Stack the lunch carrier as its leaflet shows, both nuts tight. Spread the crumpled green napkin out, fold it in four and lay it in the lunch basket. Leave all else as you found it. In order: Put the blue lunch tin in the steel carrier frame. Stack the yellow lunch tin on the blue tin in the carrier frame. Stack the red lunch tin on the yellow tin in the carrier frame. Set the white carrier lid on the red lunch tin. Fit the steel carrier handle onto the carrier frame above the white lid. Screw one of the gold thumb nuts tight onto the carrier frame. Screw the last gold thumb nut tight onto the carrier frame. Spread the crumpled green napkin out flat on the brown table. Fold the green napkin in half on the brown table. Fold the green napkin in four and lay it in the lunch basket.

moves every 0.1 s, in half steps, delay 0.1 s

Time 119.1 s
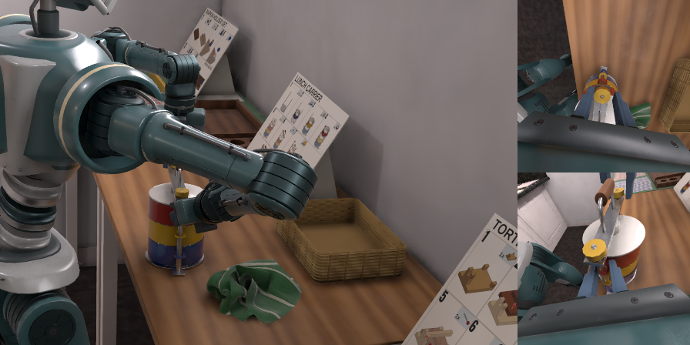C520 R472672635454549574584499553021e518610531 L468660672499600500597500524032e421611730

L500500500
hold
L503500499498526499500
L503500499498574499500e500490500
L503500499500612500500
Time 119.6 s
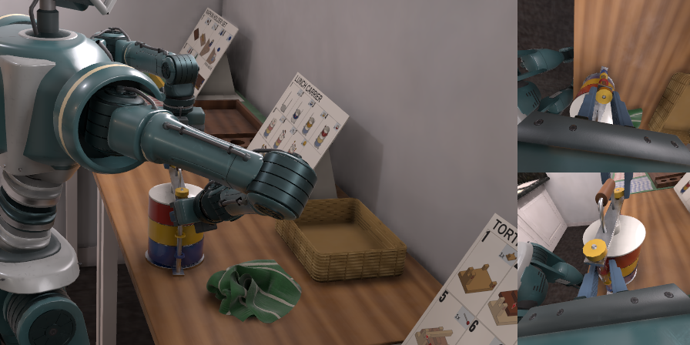C520 R472672635454550574585499553021e518610531 L467660672499600500600500509027e421610730

L503500499500624500500
L503500499499626502500
L503500499499628502500
L504500498499626502500e502492501
L504500498498628499500
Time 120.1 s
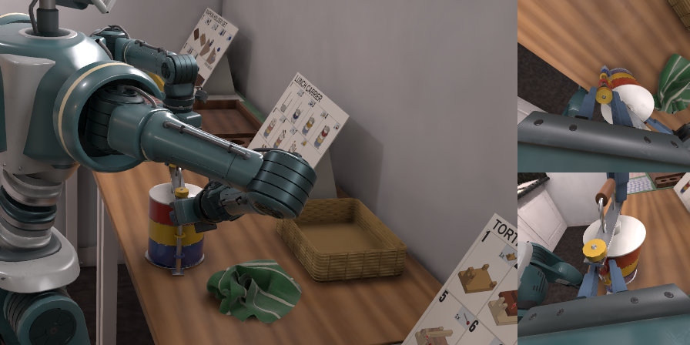C520 R472672635454550574585499553021e518610531 L467660672499600500553501416027e421609730

L504500498498628499500
L505500496498628499500
L505500496497626501500
L503500495497626501500e504490498
L501500496499628502500
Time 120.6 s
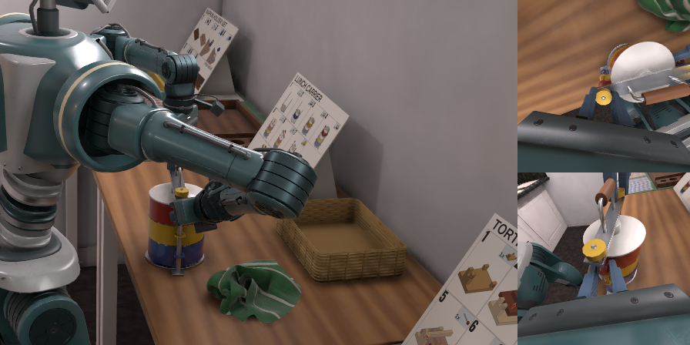C520 R472672635454549574585499553021e518610531 L468660672499600500449500414025e421608730

L501500496499628502500
L501500496497628501500
L501500496497628501500
L501500496497628501500e500494500
L501500496499626502500
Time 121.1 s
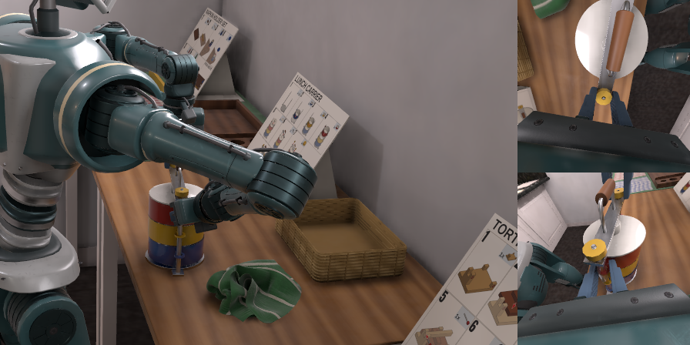C520 R472672635454549574585499553021e518610531 L468660672500600501400500509025e421607730

L501500496499626502500
L502500497499628502500
L502500497499630502500
L502500497499628502500
L502500497499626502500e502490501
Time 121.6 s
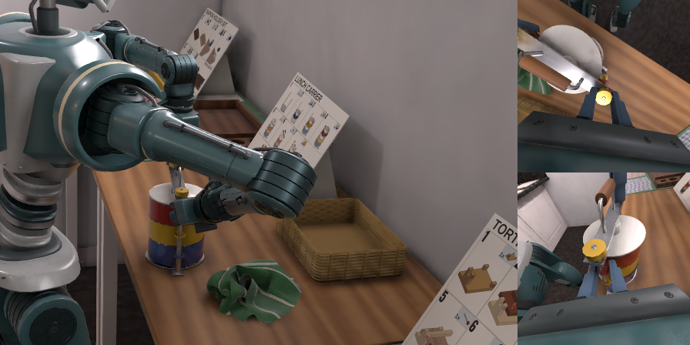C520 R472672635454549574585499553021e518610531 L467660672500600501463499593025e421606730

L502500497499626502500
L503500495497628501500
L503500495497628501500
L502500494497600501500
L502500494497554501500
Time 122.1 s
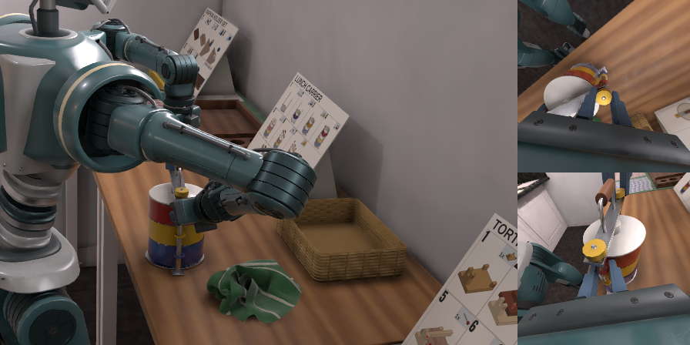C520 R472672635454549574585499553021e518610531 L468660672500600501562499579025e421605730

hold
hold
hold
L502500494497502501510
L502500494497502501509
hold
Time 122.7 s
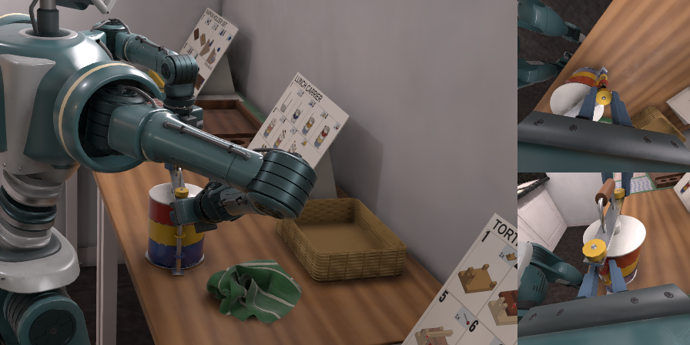C520 R472672635454549574585499553021e518610531 L468660672500600500567500574033e421605730

hold
L499500502500474500500
L499500502500428500500e501494498
L500500500501392498500
L500498500501378498500
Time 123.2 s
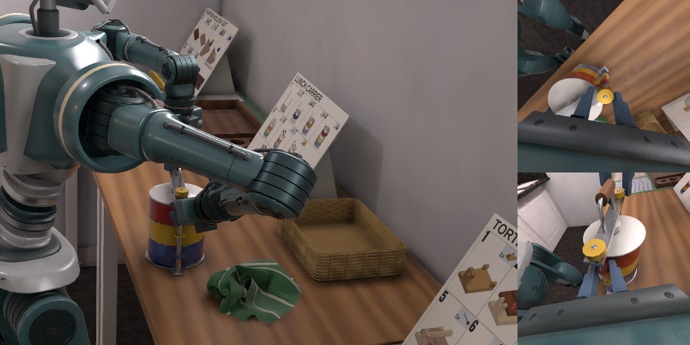C520 R472672635454549574585499553021e518610531 L468660672499600500540500592034e421605730

L499500502500374500500
L499500502500376500500
L500500500500376500500
L500500500501376498500e500498500
L500500500503376499500
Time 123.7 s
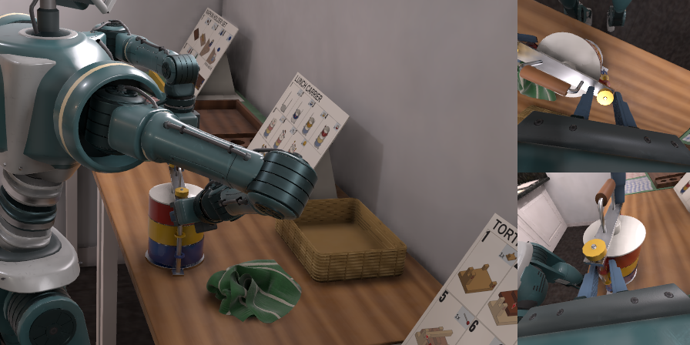C520 R472672635454549574585499553021e518610531 L468660672500600500436500577034e421606730

L500500500500376500500
L500502500500376500500
L501500503500376500500e500500500
L500500500501376498500
L499500502501376498500
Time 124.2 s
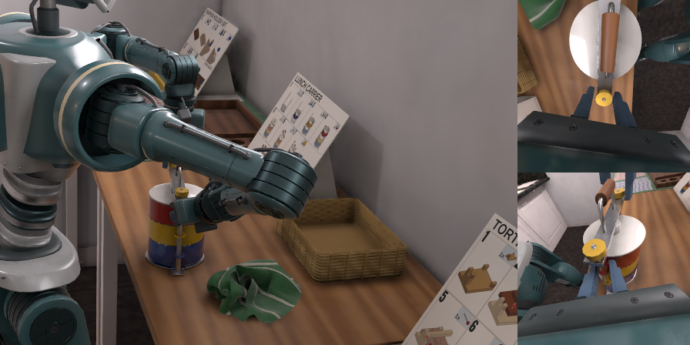C520 R472672635454549574584499553021e518610531 L468660672500600500403500477034e421607730

L499500502500376500500
L499500502500376500500
L500500500500376500500e500500500
L500500500500376500500
L500500500500376500500
